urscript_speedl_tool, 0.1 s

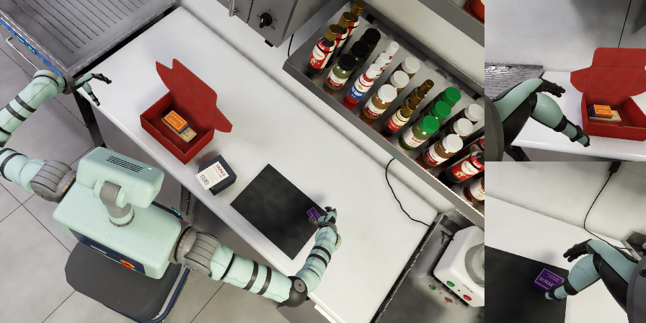R 557 1490 444, -23 89 39, 81 -5 58, 68, tips 13 -1 105, 18 79 106, 3 80 105. L -305 1284 805, 69 71 -18, -25 0 -97, 81, tips 13 10 103, 18 -89 104, 3 -90 105. Base. Camera 1575, 14 91 40, 99 -16 0

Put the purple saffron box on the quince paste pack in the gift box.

speedl(in_tool([-0.019, 0.008, 0.089, 0.00, 0.00, 0.00]), a=5) # right
rq_move(54) # right
set_thumb([0.000, 0.020, 0.000]) # right
set_index([0.001, -0.026, 0.001]) # right
set_middle([0.000, -0.020, 0.000]) # right
speedl(in_tool([0.000, 0.000, 0.000, 0.00, 0.00, 0.00]), a=5) # left
rq_move(0) # left
set_thumb([0.000, 0.000, 0.000]) # left
set_index([0.000, 0.000, 0.000]) # left
set_middle([0.000, 0.000, 0.000]) # left
set_base([0.000, 0.000, 0.00])
